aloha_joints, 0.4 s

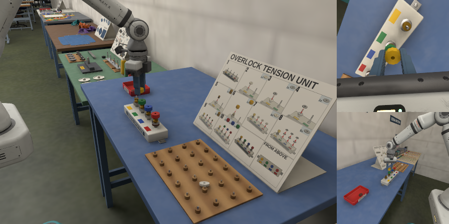R joints 17 28 102 0 51 -136, 560 -157 125, -1 0 -100, 88 48 -1, 27. Torso joints 530. Camera 79 -982 497, 54 72 -44, 80 -60 -1
[0.303, 0.481, 1.787, -0.005, 0.882, -2.371, 0.25, 0.530]

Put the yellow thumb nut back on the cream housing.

[0.212, 0.509, 1.814, 0.008, 0.830, -2.887, 0.00, 0.530]
